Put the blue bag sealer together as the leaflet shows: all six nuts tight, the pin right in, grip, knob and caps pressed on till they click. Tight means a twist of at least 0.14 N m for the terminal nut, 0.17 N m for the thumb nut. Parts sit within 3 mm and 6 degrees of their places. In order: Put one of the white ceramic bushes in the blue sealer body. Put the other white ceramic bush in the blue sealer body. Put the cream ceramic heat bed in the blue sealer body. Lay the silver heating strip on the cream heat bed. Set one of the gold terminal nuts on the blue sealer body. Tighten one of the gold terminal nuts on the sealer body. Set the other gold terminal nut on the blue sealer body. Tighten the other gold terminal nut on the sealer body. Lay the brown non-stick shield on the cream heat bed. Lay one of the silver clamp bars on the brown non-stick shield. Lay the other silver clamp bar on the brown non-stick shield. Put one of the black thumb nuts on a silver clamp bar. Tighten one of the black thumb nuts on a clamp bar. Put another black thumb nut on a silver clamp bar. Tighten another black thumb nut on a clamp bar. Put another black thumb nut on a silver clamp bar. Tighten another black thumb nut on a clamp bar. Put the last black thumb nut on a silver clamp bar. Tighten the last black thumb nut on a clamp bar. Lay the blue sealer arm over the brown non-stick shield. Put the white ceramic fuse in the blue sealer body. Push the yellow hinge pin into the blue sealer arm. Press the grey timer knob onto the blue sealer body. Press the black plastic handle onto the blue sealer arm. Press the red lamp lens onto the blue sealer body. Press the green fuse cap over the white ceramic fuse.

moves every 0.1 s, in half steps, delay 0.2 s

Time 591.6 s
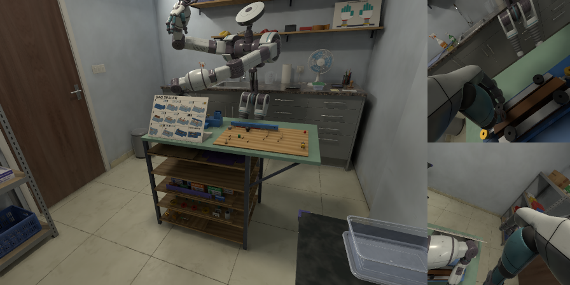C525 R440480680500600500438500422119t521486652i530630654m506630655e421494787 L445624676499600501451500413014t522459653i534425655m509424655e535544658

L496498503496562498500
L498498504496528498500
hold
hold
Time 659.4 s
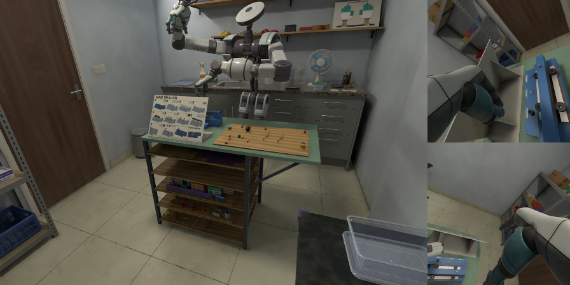C525 R440480680500600500438500422119t521486652i530630654m506630655e421494788 L476589640498598479596508527000t521451653i525434655m508445585e610547621

L542388483517452502500e501454489
L542388483517454502500e498452490
L539398484514458503500e495454491
L534412485511464501500e494460495
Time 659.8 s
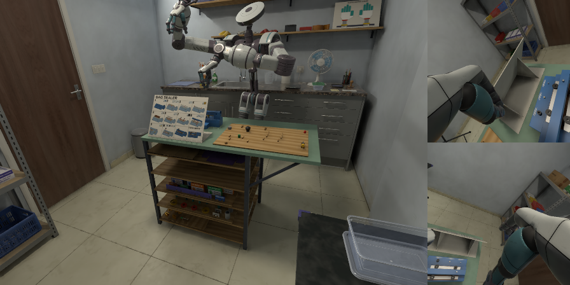C525 R440480680500600500438500422119t521486652i530630654m506630655e422494788 L486565637500600491581505559000t521451653i525434655m508445585e613539618

L525434490509472500500e493470496
L514456494507482499500e492476498
L506484496504490497500
L501492498
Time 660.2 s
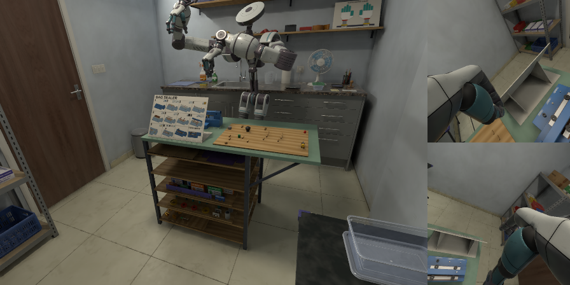C525 R440480680500600500438500422119t521486652i530630654m506630655e422493788 L492549635499600499564501576000t521451653i525434655m508445585e613531617

hold
hold
hold
B500499500
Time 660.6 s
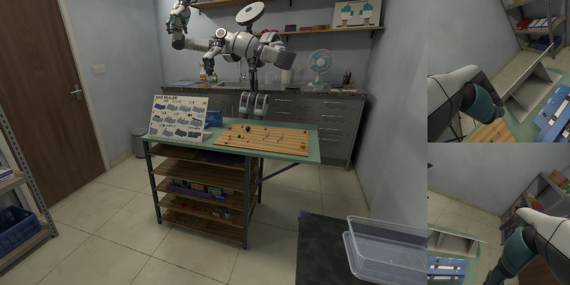C525 R440480680500600500438500422119t521486652i530630654m506630655e421494788 L493547635500600500562500578000t521451653i525434655m508445585e612529617

B500497501
B500495503
B501492504
B501490504
B501488505
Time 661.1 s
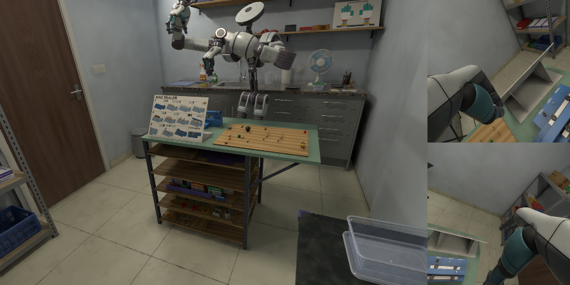C525 R440480680500600500438500421119t521486652i530630654m506630655e421494788 L493547635500600500562500579000t521451653i525434655m508445585e612529617

B501486506
B501484507
B501482507
B502480508
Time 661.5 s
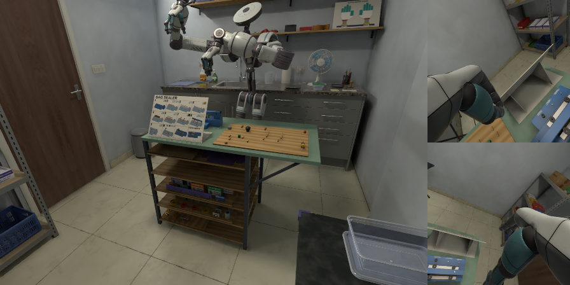C525 R436480681500600500440500420119t521486652i530630654m506630655e416494788 L490547637500600500561500580000t521451653i525434655m508445585e610529621

B502478509
B502476510
B502474511
B502472512
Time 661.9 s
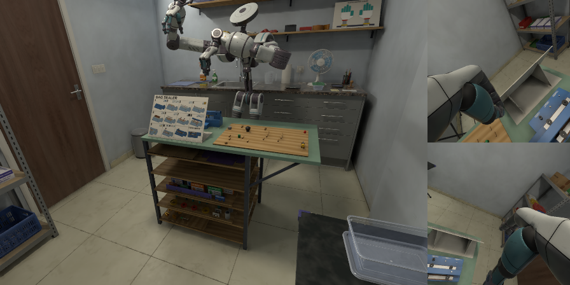C525 R431480682500600500442500419119t521486652i530630654m506630655e409494789 L486547639500600500559500581000t521451653i525434655m508445585e606529626

B502471513
B502470513
B503468513
B503467514
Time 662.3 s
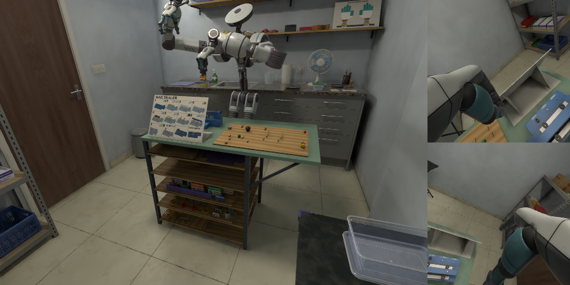C525 R425480684500600500445500417119t521486652i530630654m506630655e399494789 L481547643500600500556500583000t521451653i525434655m508445585e602529633

B503465515
B503464515
B503463516
B503462516
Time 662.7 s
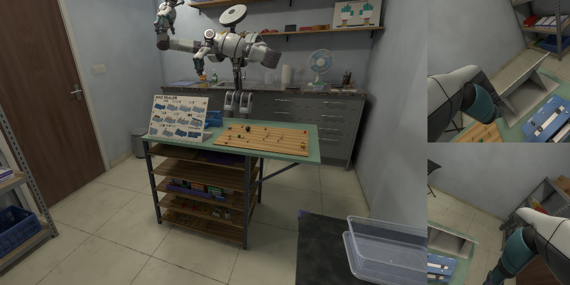C525 R417480685500600500448500415119t521486652i530630654m506630655e386494789 L475547646500600500552500585000t521451653i525434655m508445585e596529642

B503461516
B503461517
Li501501499 B504460517
B504460517
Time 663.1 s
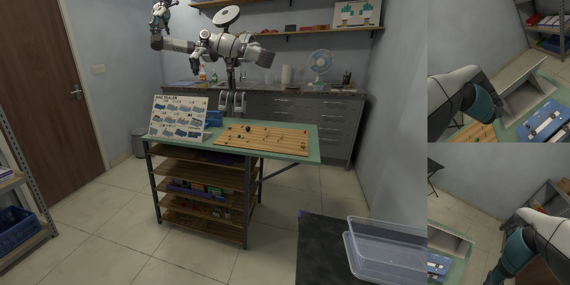C525 R407480686500600500452500412119t521486652i530630654m506630655e372494789 L467547651500600500548500588000t521451653i525434655m508445585e588529652

B504459517
B503459518
B503459518
B503459518
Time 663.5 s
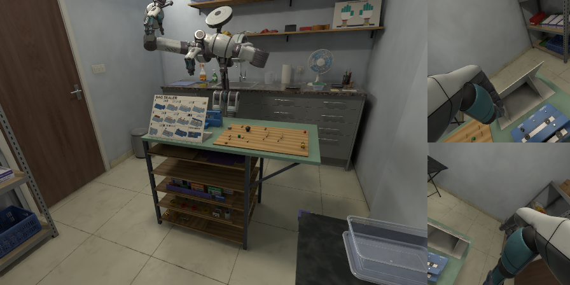C525 R397480686500600500457500410119t521486652i530630654m506630655e357494787 L459547654500600500543500590000t521450653i526433655m508445585e580529662

B504459517
B504459517
Li500502499 B503459517
B503460517
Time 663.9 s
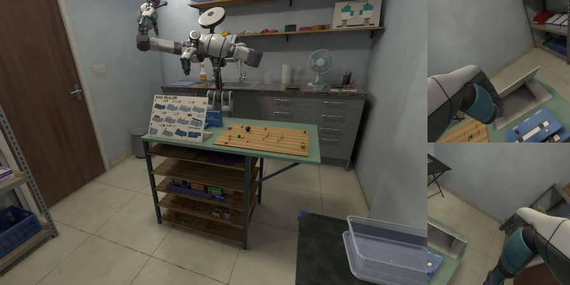C525 R388480687500600500462500408119t521486652i530630654m506630655e342494785 L451547658500600500538500592000t521450653i526433655m508445585e571529671

Li500503500 B503461517
Li500503500 B504461516
B503462516
B503463516
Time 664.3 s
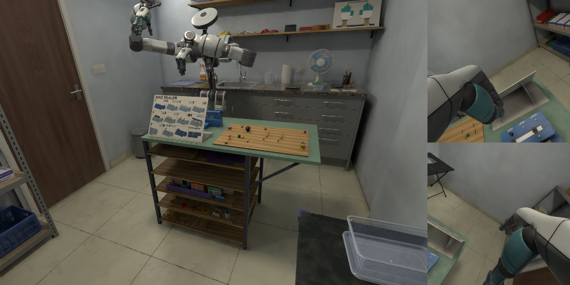C525 R378480686500600500466500406119t521486652i530630654m506630655e327494782 L442547660500600500534500594000t521450653i525433655m508445585e562529680

B503464516
B503465515
B503467514
Li500502499 B503468513
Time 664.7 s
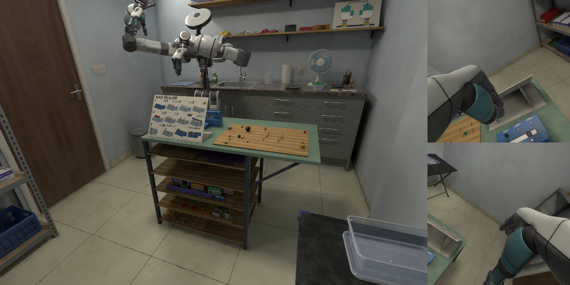C525 R368480685500600500471500404119t521486652i530630654m506630655e311494778 L433547663500600500529500596000t521450653i525434655m508445585e551529690

B502469513
B502471513
B502472512
B502474511
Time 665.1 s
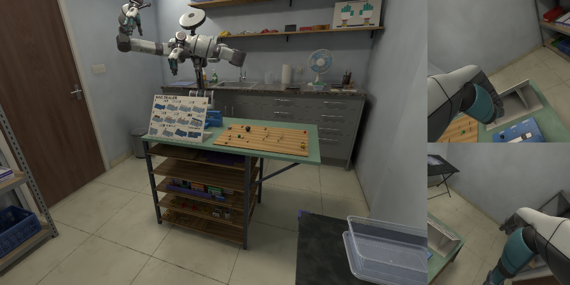C525 R360480684500600500475500403119t521486652i530630654m506630655e300494774 L427547664500600500525500597000t521450653i525433655m508445585e543529696

B502476510
B502478509
B502479509
B501481508
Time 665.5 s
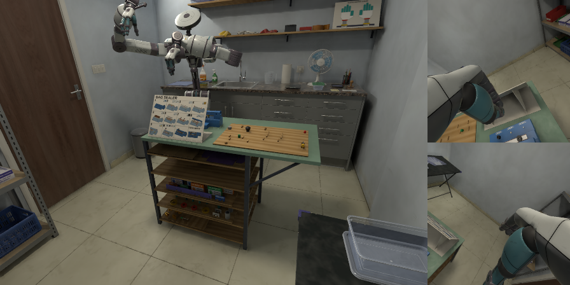C525 R354480683500600500478500402119t521486652i530630654m506630655e291494772 L421547665500600500522500598000t521450653i525433655m508445585e537529701

B501484507
B501486506
B501488505
B501490504
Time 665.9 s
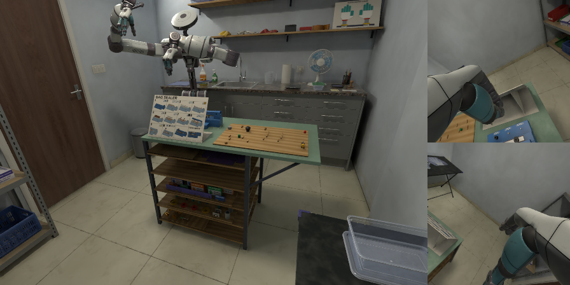C525 R350480682500600500480500402119t521486652i530630654m506630655e285494769 L418547666500600500520500598000t521450653i525433655m508445585e532529704

B501492503
B500494503
hold
hold
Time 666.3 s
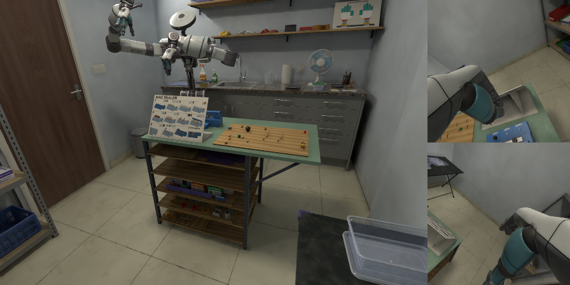C525 R348480682500600500481500402119t521486652i530630654m506630655e282494768 L416547666500600500519500598000t521450653i525433655m508445585e530529705

B501498501
B501496504
B501494507
B502492509
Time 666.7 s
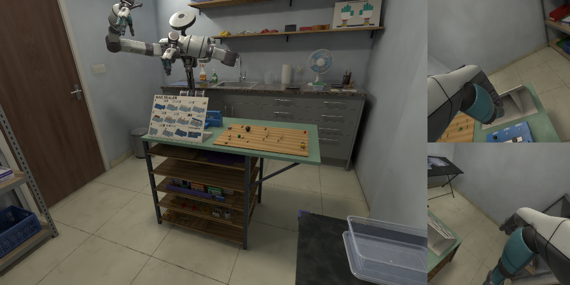C525 R349480682500600500482500402119t521486652i530630654m506630655e282494768 L416547666500600500518500598000t521450653i525433655m508445585e530529706

B503489512
B503487515
B503485517
B504483519
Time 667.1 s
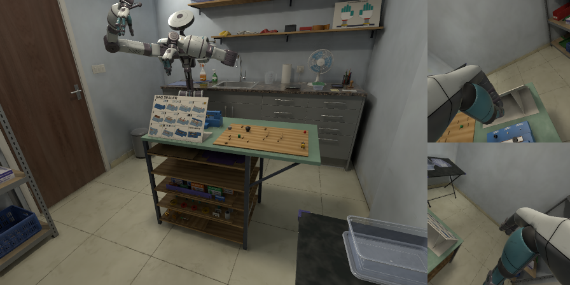C525 R349480679500600500485500401119t521486652i530630654m506630655e280494764 L417547665500600500515500599000t521450653i525433655m508445585e530529708

B505481522
B505479524
B506477526
Lt500498499 B506475529
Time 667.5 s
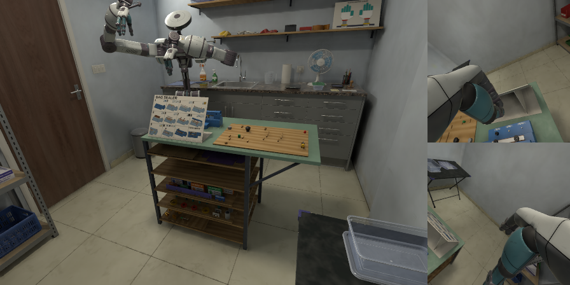C525 R351480674500600500491500400119t521486652i530630654m506630655e277494755 L420547665500600500509500600000t521450653i525433655m508445585e529529713

B507473531
B507471533
B507470534
B508468536
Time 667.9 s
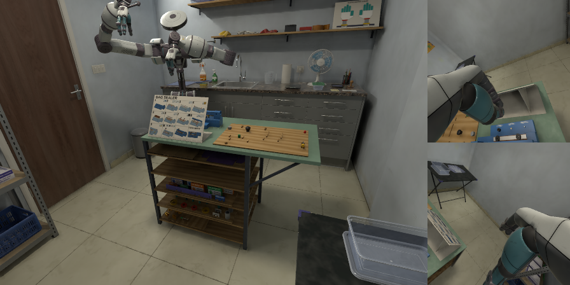C525 R353480666500600500499500400119t521486652i530630654m506630655e273494741 L423547663500600500501500600000t521451652i525434655m508445585e528529721

B509467538
B509466540
B509465541
B509463542
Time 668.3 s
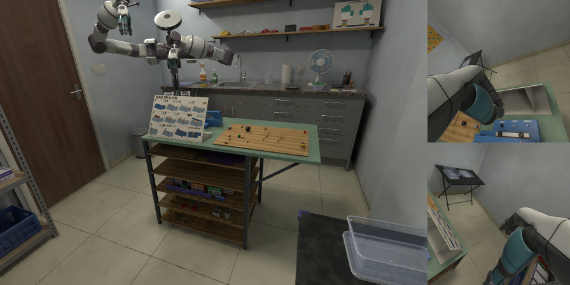C525 R358480658500600500510500401119t521486652i530630654m506630655e270494724 L427547662500600500490500599000t521451652i525434655m508445585e525529731

B510462543
B510461544
B510461545
B510460546
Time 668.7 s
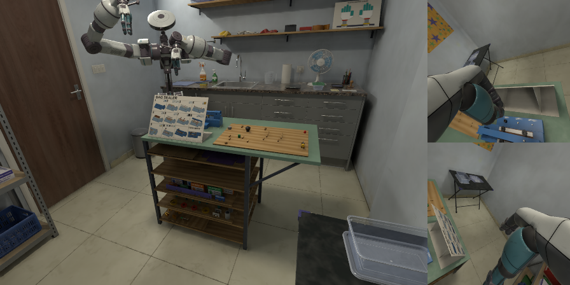C525 R364480648500600500523500403119t521486652i530630654m506630655e268494703 L432547661500600500477500597000t521451652i525434655m508445585e521529742

B511460546
B511460547
B511460547
B510459547
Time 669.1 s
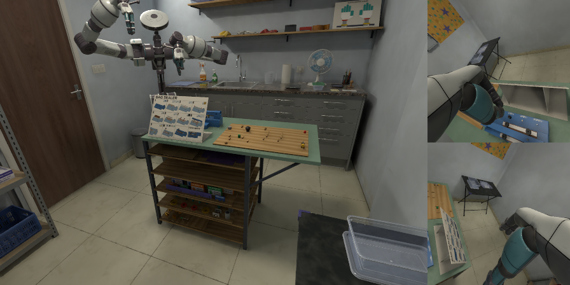C525 R372480639500600500536500407119t521486652i530630654m506630655e270494680 L438547661500600500464500593000t521451652i525434655m508445585e515529753

B510459547
B511459546
B511460546
B510460546
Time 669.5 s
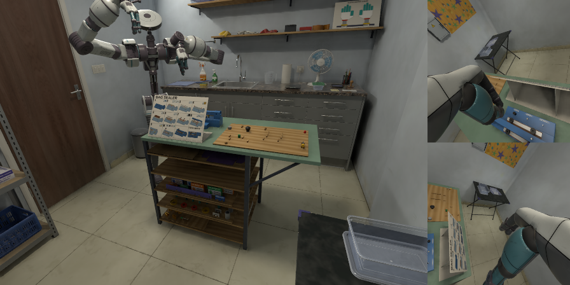C525 R381480631500600500549500413119t521486652i530630654m506630655e274494657 L443547662500600500451500587000t521451652i525434655m508445585e507529764

B510461545
Lt501497500 B510462544
B510463543
B509463542
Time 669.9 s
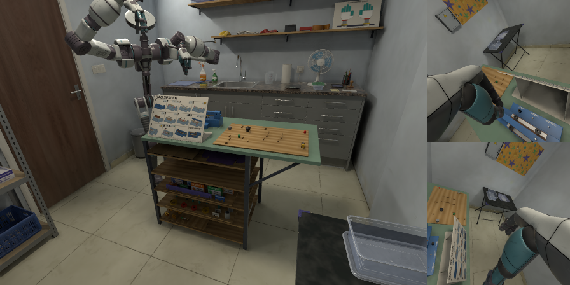C525 R392480624500600500560500420119t521486652i530630654m506630655e282494636 L449547663500600500440500580000t521451652i525434655m508445585e498529773

B509464540
B509466539
B509468538
B508469536
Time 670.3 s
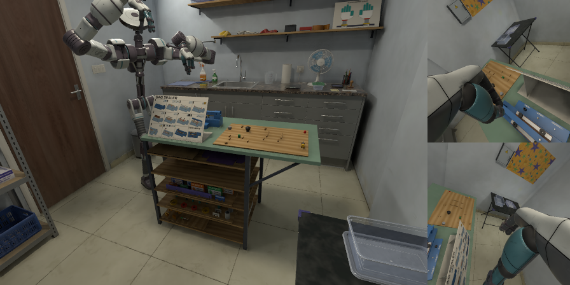C525 R401480619500600500570500428119t521486652i530630654m506630655e291494617 L453547665500600500431500572000t521450653i525433655m508445585e488529781

B507470534
B507471533
B507473531
B506475528
